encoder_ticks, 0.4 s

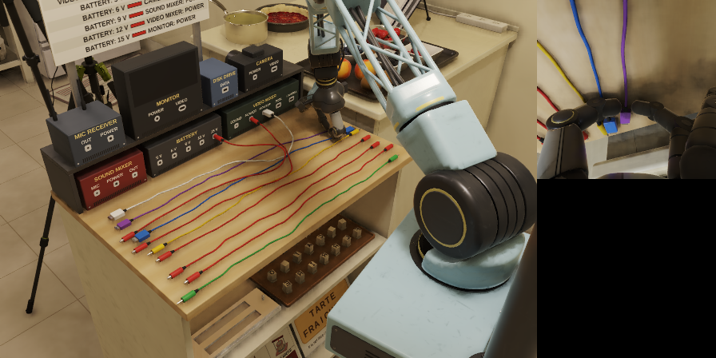R joints 25 55 -25 89 20 33 -24, 615 -551 5, -1 -20 -98, 86 -50 10, 14, tips 0 -20 157, 30 125 157, 0 18 160, -30 122 159. Torso joints 492. Camera -56 687 832, 48 -66 -59, -81 -59 0
2333,2673,1764,3058,2275,2427,1775,14,0,-20,157,30,125,157,0,18,160,-30,122,159,492

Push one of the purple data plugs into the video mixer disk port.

2339,2672,1766,3061,2275,2422,1770,7,0,-16,157,30,124,157,0,13,160,-30,125,157,492
